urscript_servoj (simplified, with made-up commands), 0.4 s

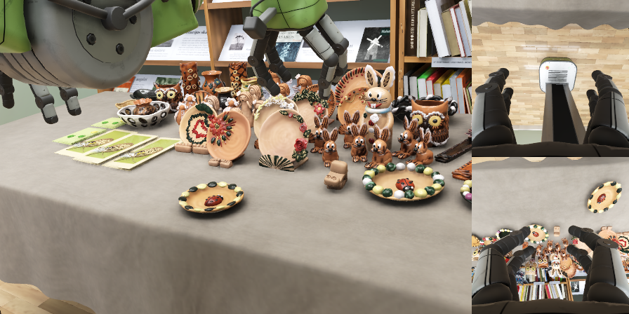R joints 1 3 45 69 140 120 49, 612 -202 250, 33 2 -94, 1 100 2, 60, tips 18 -39 147, 18 37 147, -18 37 147, -18 -37 147. L joints -19 -47 90 71 117 151 -134, 376 97 260, 0 0 -100, 0 -100 0, 126, tips 18 74 147, 18 -74 147, -18 -74 147, -18 74 147. Torso joints 799. Camera 0 -510 403, 76 54 -35, 55 -83 -10
right: servoj([0.0196, 0.0534, 0.7882, 1.1976, 2.4483, 2.1019, 0.8550])
right: rq_move(134)
right: set_thumb([0.018, -0.039, 0.147])
right: set_index([0.018, 0.037, 0.147])
right: set_middle([-0.018, 0.037, 0.147])
right: set_ring([-0.018, -0.037, 0.147])
left: servoj([-0.3303, -0.8185, 1.5655, 1.2422, 2.0465, 2.6360, -2.3355])
left: rq_move(0)
left: set_thumb([0.018, 0.074, 0.147])
left: set_index([0.018, -0.074, 0.147])
left: set_middle([-0.018, -0.074, 0.147])
left: set_ring([-0.018, 0.074, 0.147])
set_torso([0.799])

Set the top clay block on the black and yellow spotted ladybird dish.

right: servoj([-0.0213, 0.3221, 0.5619, 1.0583, 2.6198, 1.7356, 1.0833])
right: rq_move(147)
right: set_thumb([0.018, -0.036, 0.147])
right: set_index([0.018, 0.035, 0.147])
right: set_middle([-0.018, 0.035, 0.147])
right: set_ring([-0.018, -0.035, 0.147])
